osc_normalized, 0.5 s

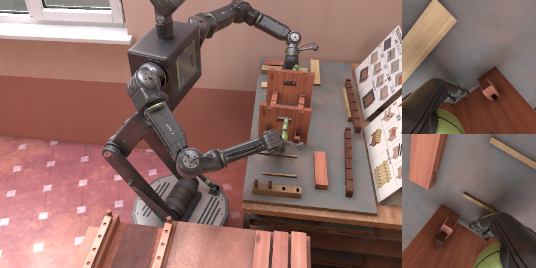R 500 32 896, -5 100 -4, 0 -4 -100, 96, tips 16 -13 123, 21 106 124, 4 110 124, -13 106 122, -28 104 102. L 441 370 900, 20 -98 -9, 0 -10 100, 96, tips 15 13 123, 21 -104 125, 4 -107 126, -12 -107 121, -28 -105 102. Base. Camera 750 -1223 1972, -34 68 -65, 91 41 -4

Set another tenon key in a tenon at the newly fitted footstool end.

[-0.001, 0.004, 0.006, 0.000, 0.000, 0.000, -1.00, 0.000, 0.000, 0.000, 0.000, 0.000, 0.000, 0.000, -0.006, 0.003, 0.000, 0.000, 0.000, 0.000, 0.000, 0.000, 0.000, 0.000, 0.000, 0.000, 0.000, 0.000, -1.00, 0.000, 0.000, 0.000, 0.000, 0.000, 0.000, 0.000, 0.000, 0.000, 0.000, 0.000, 0.000, 0.000, 0.000, 0.000, 0.000, 0.000, 0.000]
